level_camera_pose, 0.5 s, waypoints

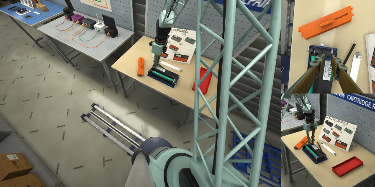R 150 671 688, 0 100 0, 53 0 85, 26. Camera 759, 0 88 48, 100 0 0
R538668422500600500553500585026

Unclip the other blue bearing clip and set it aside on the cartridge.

R539663421500600500553500585025
